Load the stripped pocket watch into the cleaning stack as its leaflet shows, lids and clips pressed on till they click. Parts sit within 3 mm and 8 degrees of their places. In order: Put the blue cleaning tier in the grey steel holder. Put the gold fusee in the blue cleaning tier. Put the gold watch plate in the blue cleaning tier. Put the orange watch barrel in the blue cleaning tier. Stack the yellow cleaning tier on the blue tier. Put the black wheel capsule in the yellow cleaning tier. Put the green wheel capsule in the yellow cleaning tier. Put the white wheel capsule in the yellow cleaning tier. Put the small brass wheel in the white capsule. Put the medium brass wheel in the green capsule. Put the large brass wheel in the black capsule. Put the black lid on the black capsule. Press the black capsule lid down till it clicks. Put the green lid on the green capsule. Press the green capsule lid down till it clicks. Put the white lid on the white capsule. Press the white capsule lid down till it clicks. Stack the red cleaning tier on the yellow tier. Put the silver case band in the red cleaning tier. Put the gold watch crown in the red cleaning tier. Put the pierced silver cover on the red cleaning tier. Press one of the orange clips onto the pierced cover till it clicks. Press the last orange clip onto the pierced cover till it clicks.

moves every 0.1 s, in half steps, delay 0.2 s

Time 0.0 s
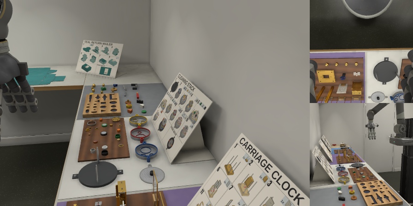C522 R407574397500600500489500599152t500408676i530590678m500590678r470590678e323453397

hold
B502500504
B508500515
B517500531
B524501545
R503502503 B530502557
R500500503 B535502564
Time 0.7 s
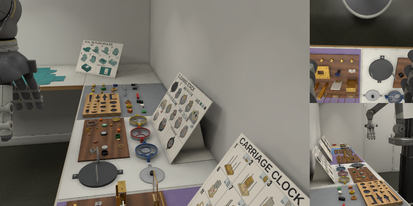C522 R413574407500600500480500598152t500408676i530590678m500590678r470590678e329453400

B537502567
B538502570
R499500502 B537502569
B534502563
B529502553
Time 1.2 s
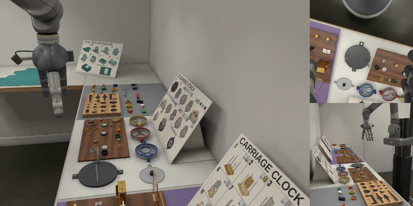C522 R426574441500600500456500590152t500408676i530590678m500590678r470590678e347453412

B523501541
B515501526
R500498497 B507500512
R500498494
hold
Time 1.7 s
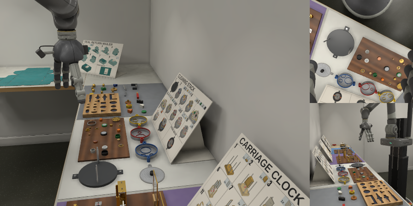C522 R429574460500600500444500583152t500408676i530590678m500590678r470590678e355453420

hold
hold
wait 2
Ri500501499r500501499
Ri500509496r500509496
Ri500517491r500517491
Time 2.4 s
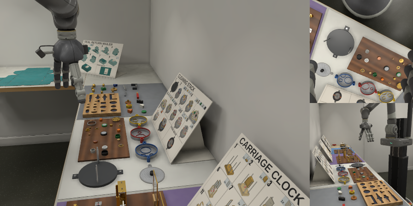C522 R429574459500600500444500583152t500408676i530590678m500590678r470590678e355453419

Ri500524487r500524487
Ri500519488r500519488
Ri500516489r500516489
Ri500512490r500512490
Ri500508493r500508493
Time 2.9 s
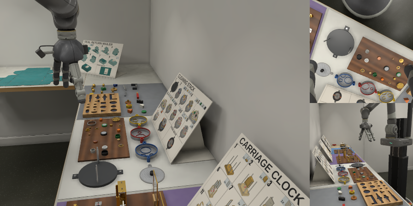C522 R429574459500600500444500583152t500407676i530614665m500590678r470614665e355453419

Ri500505496r500505496
R507506501500498500500t500507500m500494500
R523520507500494500500t500512500m500488500
R545540515500490500500t500511500m500489500
R567560520500484500500t500510499m500490499
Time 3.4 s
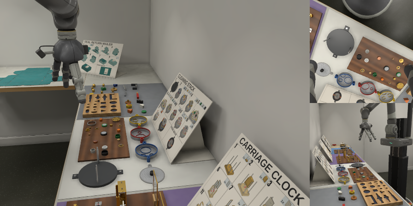C522 R430575459500600500443500582152t500411677i530625657m500587679r470625657e357453422

R583572523500478500500t500508499m500489499
R588578522501478498500t500507500m500489500
R590580524501478498500t500506500m500495500
R589578525501476498500t500507500m500496500
R589578525503476497500t500502500
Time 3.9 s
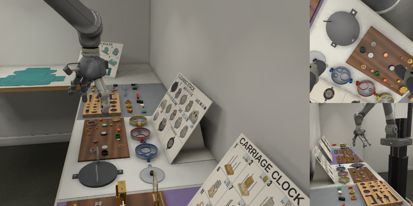C522 R451593465499600499429500571120t500425676i530625657m500569678r470625657e383462441

R589578525503478497500t500504501i500496503m500484501r500496503
R590578524503478497500t500501499i500501500m500499500r500501500
R589578525501476498500t500503499
R587578524500476497500t500503499r500502498
R584578524501478496500
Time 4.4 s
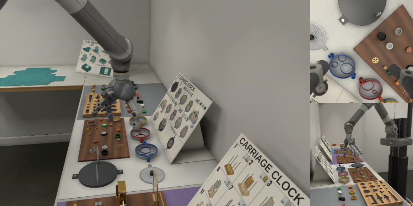C522 R475615472499600500415499553107t500430676i530623658m500561679r470623658e409481450

R574572521503480497500t500501500e561580515
R548560512503486497500
R523542507
R507518504503498497500
R502502501
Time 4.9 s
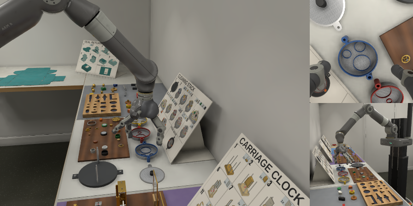C522 R493634477499600500408499538110t500432676i530625657m500565678r470624657e424500454

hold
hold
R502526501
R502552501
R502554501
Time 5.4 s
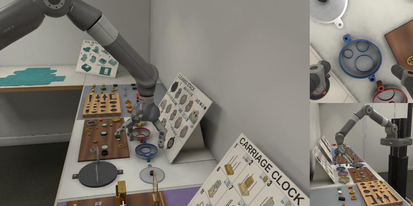C522 R494635477500600501407500537110t500432676i530625657m500565678r470624657e425502454

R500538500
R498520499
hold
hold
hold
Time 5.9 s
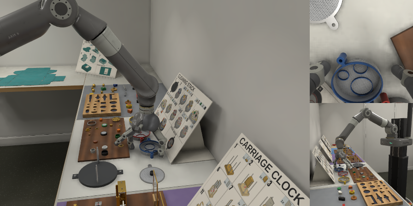C522 R494646477500600500407500538110t500432676i530625657m500565678r470624657e428507454

R500476500
R500452500
R500444500
R500454500
R500474500
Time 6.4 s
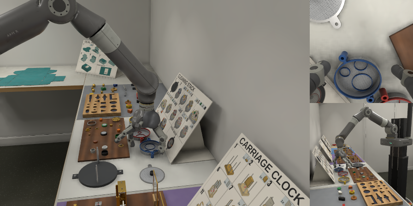C522 R494639477500600501407500537110t500432676i530625657m500565678r470624657e425502453

hold
hold
hold
R505496510500510500500
R512490520500522500500
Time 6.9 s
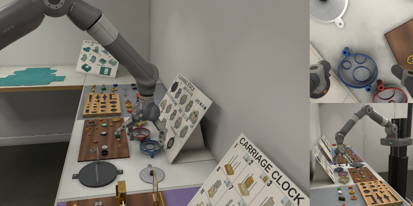C522 R494635477500600501407500537110t500432676i530625657m500565678r470624657e424500453

R517488530497534500500e493516533
R520492535499538502500e495522537
R515504526500530500500
R507516511500518500500
R502512504
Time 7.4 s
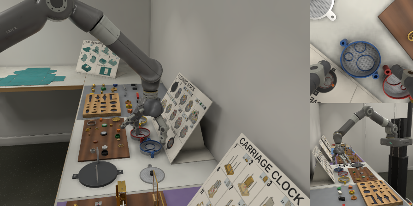C522 R498633484500600500421500562110t500432676i530625657m500566678r470624657e423505460

R502504501
hold
hold
R500514500
R500530500
R500542500
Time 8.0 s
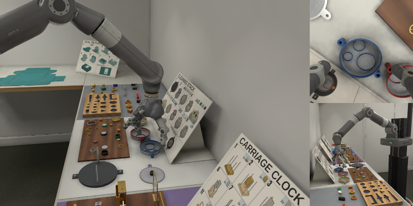C522 R499635485500600500423500564110t500432676i530625657m500566678r470624657e424507461

R500546500
R500536500
R499522502
R502510501
R500504500
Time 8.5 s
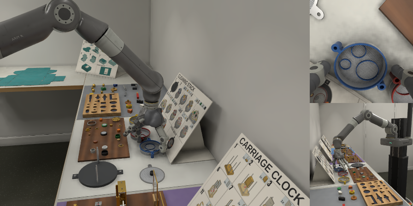C522 R499645485499600500423500564110t500432676i530625657m500566678r470624657e427513461

hold
hold
Rt500505500m500495500
hold
Rm500495500
Rt500503500m500495500
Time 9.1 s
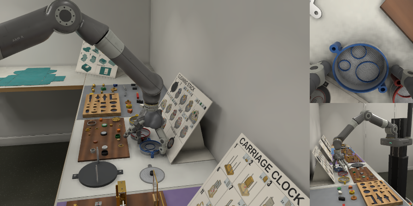C522 R499646485500600500423500564104t500435676i530625657m500562678r470624657e427513461

Rm500495500
Rt500502500m500495500
Rt500503500m500495500
Rt500504500m500495500
Rt500504500m500495500
Rt500500501m500499500
Rt500503500i500498502m500494500r500499502
Rt500506501i500494505m500489500r500496504
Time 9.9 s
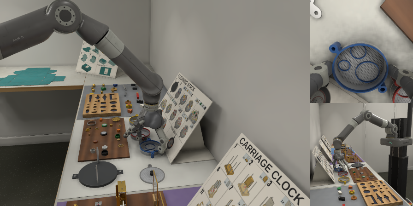C522 R499646485500600500423500564093t500439676i530625657m500555678r470624657e427513461

Rt500508500i500493506m500487499r500493506
Rt500508500i500492506r500493506
R500488500t500510500i500492506m500486499r500492506
R500466500i500492506r500492506
R486444488i500492505r500492506
R465428467i500492505r500492505
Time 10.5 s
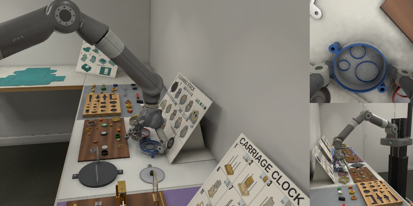C522 R499644485500600500423500564090t500440676i530615665m500553678r470616664e426511461

R441434445i500492505r500492505
R423452427500500500500i500492505r500492505e452412467
R414468419500498500500i500492505r500492505e450420466
R412472418499498502500i500491504r500493504
R411470417
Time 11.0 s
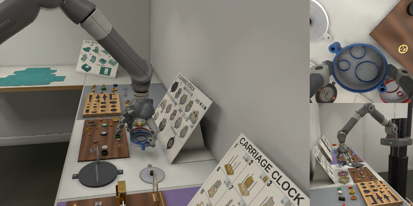C522 R484629472501600501423500564090t500440676i530603672m500553678r470604672e415488453

R411472417499498502500
R412474418
R412474421
R428486434
R454506456
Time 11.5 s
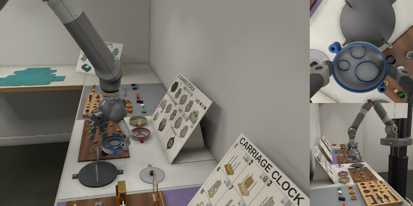C522 R460621449501600500422501562090t500440676i530595676m500553678r470599675e400471438

R477514478
R491510492
R498502499499498502500
hold
hold
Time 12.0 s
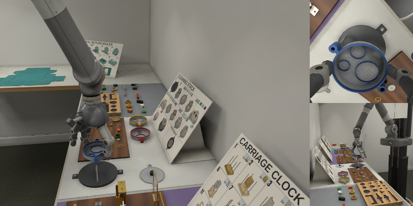C522 R450622441501600500422500562090t500440676i530595676m500553678r470599675e399469435

hold
R499508502500502500500
R499518502e511510512
R499522502
R500520503
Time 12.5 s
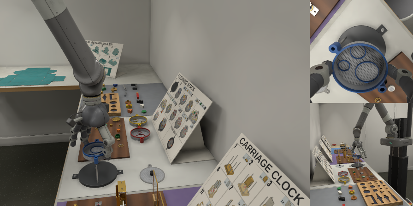C522 R450624441500600500422500562090t500440676i530595676m500553678r470599675e400470437

R500520500
R501520498
hold
R500502500
hold
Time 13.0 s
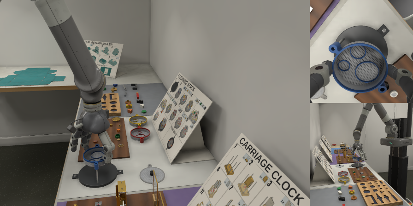C522 R450629441500600500422500562090t500440676i530595676m500553678r470598675e404473438

hold
R500518500
R500536500
R500550500
R500552500
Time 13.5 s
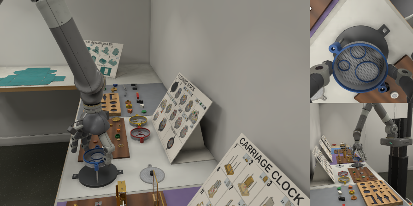C522 R450632441500600500422500562090t500440676i530595676m500553678r470598675e407475438

R500544500
R500530500
R500514500
hold
hold
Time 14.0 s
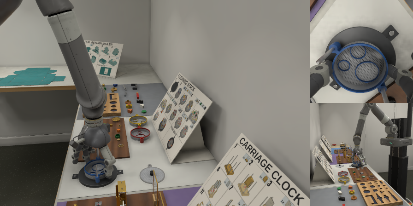C522 R450644441500600500422500562090t500440676i530595676m500553678r470598675e415482439

R500500500t500507500i500499501m500490500r500499500
Rt500502500i500500501m500497500
Rt500499500i500500499m500501500r500501500
Rt500497500i500500499m500502500r500501500
Rm500503500
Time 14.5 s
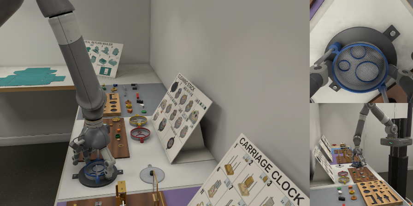C522 R450644441500600500422500562092t500440676i530595676m500555678r470598675e415482438

Rt500496500i500501500m500504500
R500498500t500492500i500515493m500509500r500512492
R498486499t500495500i500517491r500515491
R498472499t500499500i500520488r500516490
R500468500i500517488m500502500r500515489
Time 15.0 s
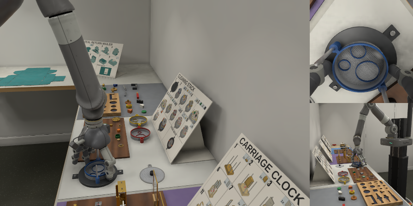C522 R450642441500600500422500562106t500433676i530606671m500563678r470607670e414481438

R500472500r500510492
R500484500i500508494r500508493
Rt500500499r500505496
Ri500502498
Rt500499500
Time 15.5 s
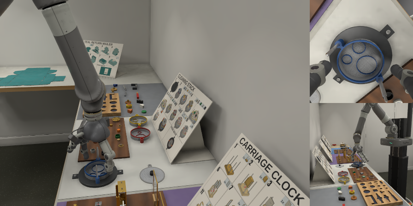C522 R450637441500600500422500562107t500434676i530624657m500564678r470624658e410477438

R500496500t500503500m500496500
R500476500t500512500m500488500
R499452504e461470503
R491432523m500488500e440460512
R481428550500498500500t500505500m500488496
R471460578499496502500t500504500m500488492
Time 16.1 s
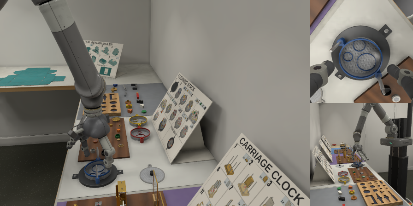C522 R450629442500600500422500562088t500443676i530624657m500554678r470624657e402471438

R463502600499496502500t500505500m500488487
R461524611499496502500t500510494m500488485
R458526611500496500500t500512489m500489489
R458524609500496500500t500512486m500490495e484520565
R458524609502496501500t500512486m500491499e483522567
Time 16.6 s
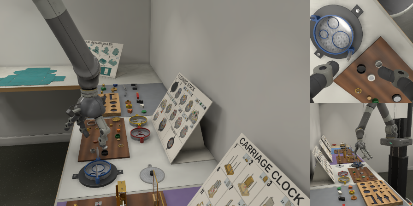C522 R441625467500600499420500560060t500452674i530624657m500535663r470624657e394471451

R460524610503496500500t500510491m500495500
R458524609501494498500t500507495m500495500
R458524609t500505499
R461524608502496501500t500504500
R462526607502496501500t500504501
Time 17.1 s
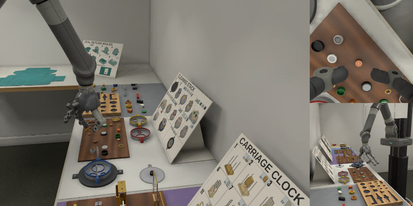C522 R430632497500600499418501557033t500468657i530624657m500524660r470624657e388478470

R464526598503496500500t500506501e474538559
R473530569501496498500t500504500i500499501m500497499e483534545
R485530537t500503500i500501500m500499500e498528527
R495518512t500500499i500500501m500498499e504514511
Rt500501500i500500499m500501500e503502503
